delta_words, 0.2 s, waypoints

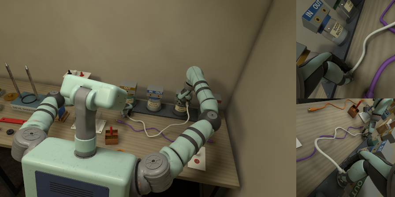R 266 703 843, 46 89 2, -88 46 8, 9, tips 11 25 105, 21 46 106, 6 48 106. L -69 837 876, -6 99 12, -68 5 -73, 12, tips 12 -23 105, 20 -46 106, 5 -50 105. Base. Camera 850, 4 62 78, 100 -7 0

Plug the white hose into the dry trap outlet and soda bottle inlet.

R away 1 tipaway 0 close 9t501514496i498494498m500492497 L left 1 down 5 away 1 tipaway 0 close 12t502483496i498504497m500508498 B500500500
